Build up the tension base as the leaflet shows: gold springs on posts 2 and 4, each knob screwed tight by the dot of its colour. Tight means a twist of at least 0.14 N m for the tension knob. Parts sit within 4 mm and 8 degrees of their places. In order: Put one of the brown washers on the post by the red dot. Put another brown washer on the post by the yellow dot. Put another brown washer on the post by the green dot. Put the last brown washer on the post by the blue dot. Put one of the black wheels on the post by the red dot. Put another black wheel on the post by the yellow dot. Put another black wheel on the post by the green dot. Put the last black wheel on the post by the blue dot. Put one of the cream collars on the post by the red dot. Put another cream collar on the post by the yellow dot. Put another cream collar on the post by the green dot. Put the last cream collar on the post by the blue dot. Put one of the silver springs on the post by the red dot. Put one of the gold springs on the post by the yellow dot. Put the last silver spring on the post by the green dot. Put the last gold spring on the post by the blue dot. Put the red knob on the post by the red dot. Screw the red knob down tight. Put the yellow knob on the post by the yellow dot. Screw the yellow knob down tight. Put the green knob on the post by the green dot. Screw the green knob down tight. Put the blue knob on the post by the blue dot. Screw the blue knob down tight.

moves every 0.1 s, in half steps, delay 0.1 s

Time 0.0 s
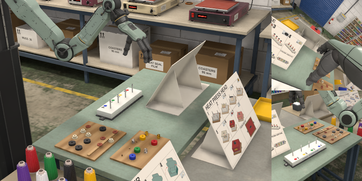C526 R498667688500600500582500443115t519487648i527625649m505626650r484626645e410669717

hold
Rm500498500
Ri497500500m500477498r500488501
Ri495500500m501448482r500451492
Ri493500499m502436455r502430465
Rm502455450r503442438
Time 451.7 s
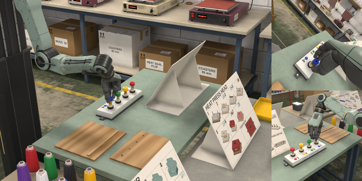C526 R463723691500600500526500597030t519531649i531581650m508581650r486549580e389676705

R500500500500504500500t500505500m500495500
R500500500500504500500t500504500i500495500m500498500
R498500499500504500500t500501500i499500500m500501500
Rt500504499i499498499m500497499r500500499
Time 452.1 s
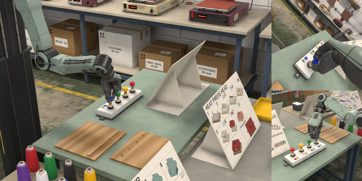C526 R463723691500600500528500596021t519536649i531577650m508577650r486549580e388676706

R500502500500502500500t501509498i499496499m500494498r500500496
R500502500500504500500t501508498
R500500500500526500500t501508498i499495499r500500496
R498500499500558500500r500500497
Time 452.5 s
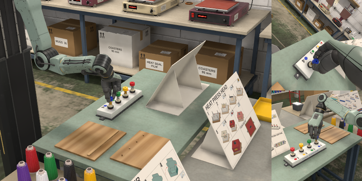C526 R463723690500600500530500595020t519537649i531576650m508576650r486549576e387676706

R497500501500578500500t501509497m499494498r500500497
R497500501500584500500t501510497i499494498r500501497
R497500501498582499500t501511497m499493498r500501497
R499500502498578499500r500501497
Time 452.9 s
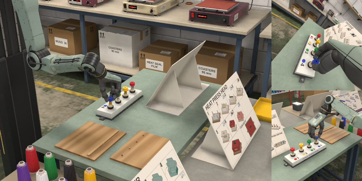C526 R463723691499600501574500567019t519538648i531576650m508576650r486549572e374679714

R499500502499574497500i499494498r500501497
R498500499499566497500t502512497r500501497
R498500499498560499500
R499500502498558499500
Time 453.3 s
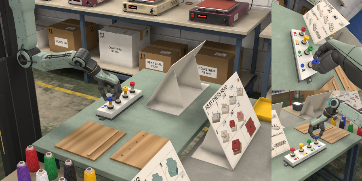C526 R463723691500600501599500517019t519538648i531576650m507576650r486551568e361679723

R499500502498556499500
R500500500500552500500
R500500500500542500500
hold
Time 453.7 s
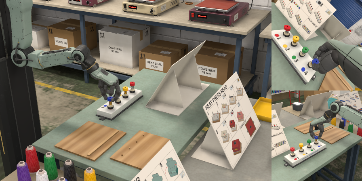C526 R463723691500600501597500475019t520538648i531576650m507576650r486551568e353678725

R500498500498504499500t500511497r500501500
hold
hold
R500500500t500506498i500496499m500496498
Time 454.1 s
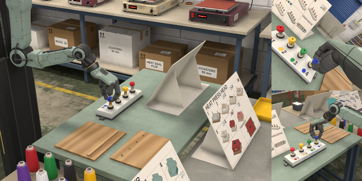C526 R463723691500600500594500466019t520538648i531576650m507576650r486552568e352678725

R500500500500498500500t500501500i500499500m500499500
R498500499500496500500t500499500i500501500m500501500r500499500
hold
R500500500500498500500i500501500m500501500
R500500500500492500500t500499500i500501500m500501500
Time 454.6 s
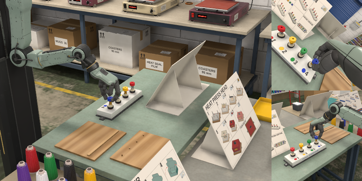C526 R463723691500600500595500468022t520536649i531577650m507577650r486551568e352678725

R498500499500474500500t500496500i500504500m500504500
R500500500500458500500t500496500m500504500
R501500498500450500500r500500501
R501500498501444503500r500499506
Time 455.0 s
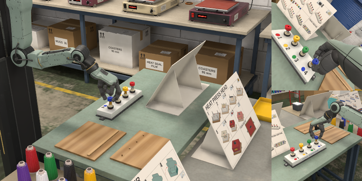C526 R462723691500600500599500486028t520533649i531581650m507580650r486551568e354679725

R501500498502440501500t500499500i500499500r500497507
R501500498500436500500r500498508
R501500498500430500500r500499506
R501500498501422503500
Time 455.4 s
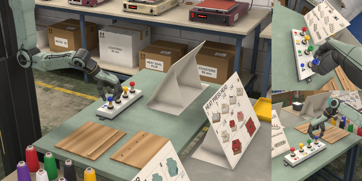C526 R463723691500600499595500531030t519532649i531581650m507581650r486548575e363679722

R501500498501418503500i500501500m501500499r500500502
R502500496501416503500
R503500499501416503500r500500501
R503498499501422503500
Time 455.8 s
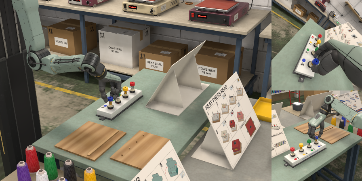C526 R463723690500600499559500580031t519531649i531581650m508581649r486548579e379678711

R500498500501452503500
hold
hold
R500498500500500500500
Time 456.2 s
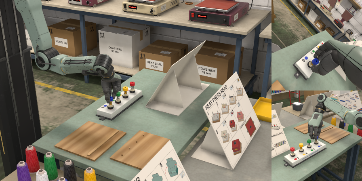C526 R463723690500600500526500597031t519531649i531581650m508581649r486548580e388676706

hold
hold
R500502500500502500500t500501500i500498500m500499500
Rt500505500i500495500m500496500
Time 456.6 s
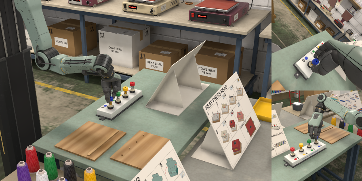C526 R463723690500600500526500597031t519531649i531581650m508581649r486548580e388676705

R499500502500504500500
Rt500504500i500495500m500496500
R500500500500502500500t500504500i500495500m500496500
R500500500500504500500t500500499i500499500m499500500
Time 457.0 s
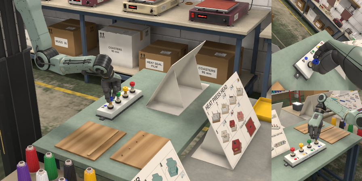C526 R463723691500600500528500596022t520536649i531577650m508578650r486548580e388676706

Rt500505499i499498499m500499499r500500499
R498500499500508500500t501510497i499496498m500497498r500500496
R498500499500538500500i499495498m500496498
R498500499500568500500t501506498i499496499m500497499r500500496
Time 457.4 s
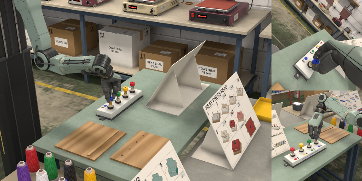C526 R463723691500600500532500595020t519537648i531576650m508577649r486548578e387676706

R497498501500582500500t501507498i499495499m500496499r500500497
R497498501500584500500t501508498i499494499r500500497
R499500502498580499500t502510498m499494499r500501497
R499500502498576499500i499493498m499494498r500501497
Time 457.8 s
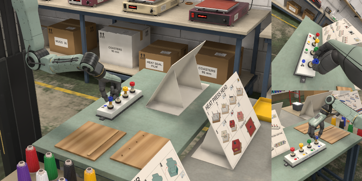C526 R463723691499600501578501562020t519538648i531576650m508577649r486548573e373679715

R498500499499570497500t502511497i499494498r500501497
R498500499499564497500r500501497
R499500502498560499500
R499500502498556499500
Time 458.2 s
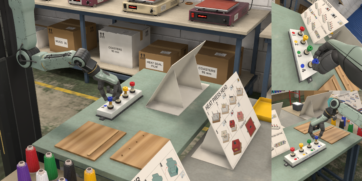C526 R463723691500600501599500513019t519538648i531576650m508576649r486550569e360679723

R500500500498554499500r500502499
R500498500498550499500
R500498500498534499500
hold
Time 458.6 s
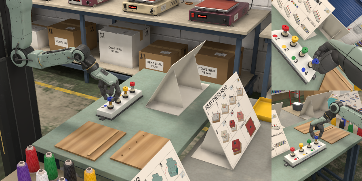C526 R463723691500600500596500471019t519538648i531576650m508576649r486552568e353678725

hold
R500500500500498500500t501509498m500496499
Rt501504499i499498499m500498499
R500500500500496500500t500499500i500501500m500501500
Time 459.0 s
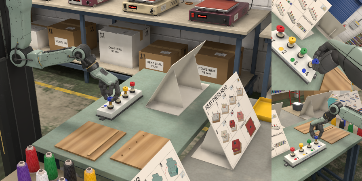C526 R463723691500600500594500466019t519538648i531576650m508576649r486552568e352678725

hold
R498500499500496500500i500501500m500501500
R498500499500492500500t500499500i500501500m500501500
R500500500500476500500t500498500i500502500m500503500
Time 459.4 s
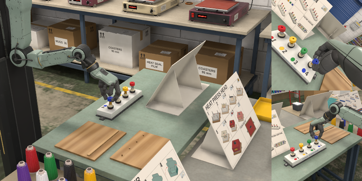C526 R463723691500600500595500469022t519536648i531577650m508577649r486552568e352678725

R501500498500458500500t500497500i500503500m500503500
R499500497500448500500r500500501
R501500498501444503500t500498500r500498505
R501500498501440503500t500498500r500497508
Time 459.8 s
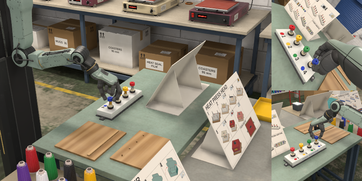C526 R462723691500600500600500496028t519534648i531581650m508581649r486552568e356679725

R501500498500436500500r500497508
R501500498500430500500r500499506
R501500498502424501500r500500504
R501500498501418503500
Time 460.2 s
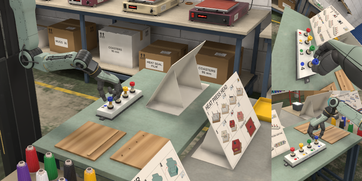C526 R463723691500600499590500544030t519532648i531581650m508581649r486548577e367679720

R501500498501416503500
R503498499501416503500
R503498499501422503500
R502498501501452503500
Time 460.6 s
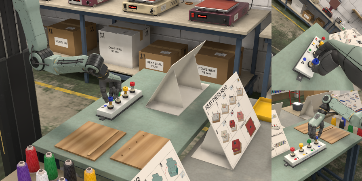C526 R463723690501600499546500589030t519532648i531581650m508581649r486549579e383677709

R499500502501484503500
hold
hold
R500500500500502500500i500498500m501499500
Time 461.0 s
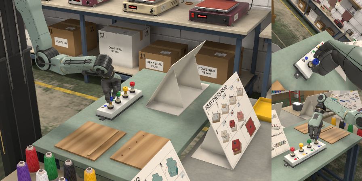C526 R463723690500600500526500597030t519532648i531581650m508581649r486549579e388676706

R503500499t500504500i500495500m501496500
R503500499500504500500i500495500
R500500500i499494500m500496501
R497500501500504500500t500503501i499500500m500495501
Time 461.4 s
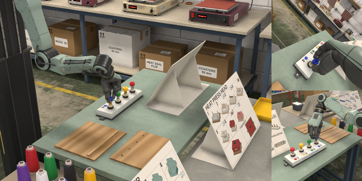C526 R463723690500600500527500596024t519535648i531577650m509578650r486549579e388676706

Rm499500500
R499500497500502500500t501500500i500497499m500498499
R499502497500510500500t501505498i500494499m500496498r500500499
R500502500500538500500t501507497i499492498m500494497r500500496
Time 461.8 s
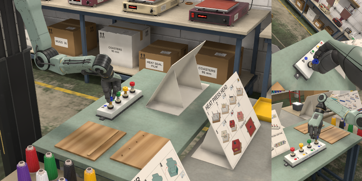C526 R463723690500600500529500596022t519536649i531577650m508577650r486549579e388676706

R497500501500568500500t501508497m499493497
R497500501500582500500t501509498i499493498r500500496
R497500501500584500500t502511497i499493498r500500497
R498498499498582499500r500501497
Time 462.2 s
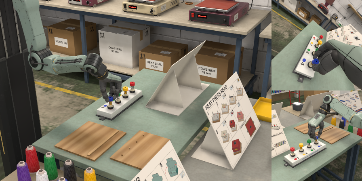C526 R463723691499600500567500574019t519537648i531575650m508575649r486549575e377679712

R497498501498578499500r500501497
R497498501499570497500r500501497
R497498501499564497500
R497498501498562499500r500501497
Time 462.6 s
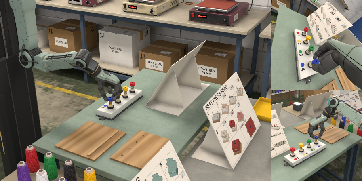C526 R463723691499600501597501525019t519537648i531575650m508575649r486550571e363679722

R497498501498558499500
R499498502498554499500
R499498502498550499500
R497498501498534499500
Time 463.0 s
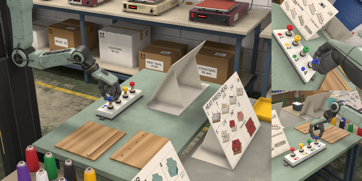C526 R463723691500600500598501481019t519537648i531575650m508575649r486551568e354679725

hold
R500498500500502500500t501509498i498492498r500501499
hold
hold
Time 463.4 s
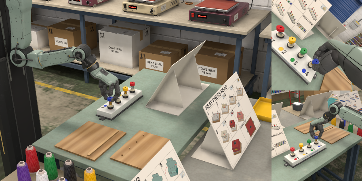C526 R463723691500600500594500466019t519537648i531575650m508575649r486551568e352678725

hold
Rt501506499i499496499m500497499
R497500501500498500500t500501500i500499500m500499500
R497500501500496500500t500499500i500501500m500501500
R498500499
R498500499500498500500t500499500i500501500m500501500
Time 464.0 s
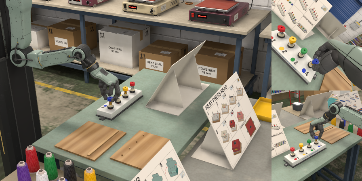C526 R463723691500600500595500468022t519536648i531577651m508577650r486552567e352678725

R498500499500492500500t500499500
R500500500500474500500t500496500i500503500m500504500
R500500500500458500500t500497500i500503499m500504499
R499500497500450500500
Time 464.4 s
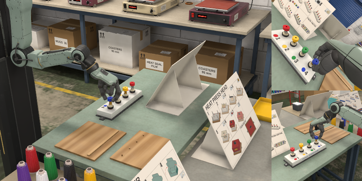C526 R463723691500600500598500481027t519533648i531579650m508579650r486552567e353678725

R501500498500444500500i500502500m500501500r500498505
R501498498500440500500t501499500r500499506
R501500498501436503500r500499506
R502500496501430503500r500499506
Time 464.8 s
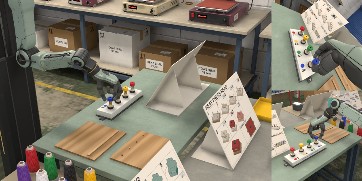C526 R462723691500600500597500525030t519532648i531581650m508581650r486550572e360679723

R502500496500422500500r500499505
R501500498502418501500r500499505
R503500499501418503500
R503498499501416503500
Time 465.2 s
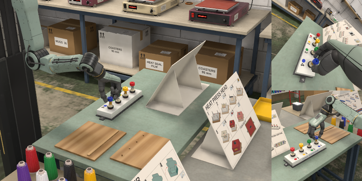C526 R463723690501600500566500575030t520532648i531581650m508581650r486549579e374679714

R503498499501420503500
R503498499501452503500
hold
hold
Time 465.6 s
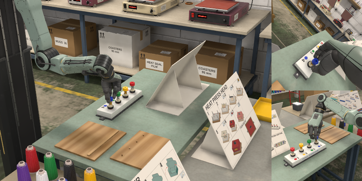C526 R463723690500600500526500597031t520532648i531581650m508581650r486549580e388676706

R497500501500500500500
hold
hold
hold
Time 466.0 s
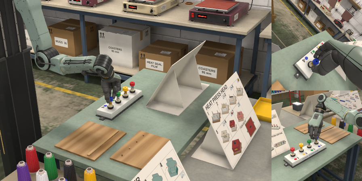C526 R463723690500600500526500597030t520532648i531581650m508581650r486549580e388676705

hold
Rt500502500i500495499m501497500
R500500500500502500500t500504500i500494499m501495500
R500500500500504500500i500495500
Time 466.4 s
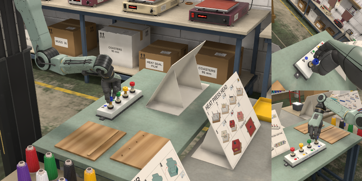C526 R463723690500600500526500597027t520533648i531579650m508580650r486549580e388676705

R500500500500504500500t500503500i500501500m500495500
R500500500500504500500t500503500m499500500
hold
R498500499500502500500t500501500i500499500m500498499
